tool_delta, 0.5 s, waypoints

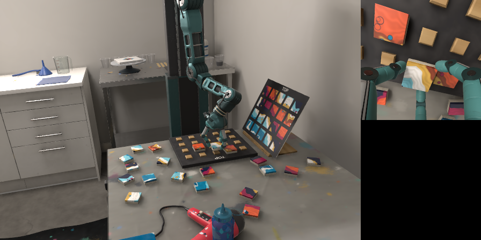R 136 640 1275, 0 100 1, 100 0 -2, 58, tips 0 -36 152, 33 19 152, -33 19 152. Base. Camera 705, -2 37 93, 100 6 0

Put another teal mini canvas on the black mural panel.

R500500528500500502486t500505499i492497498m508495498 B500500500
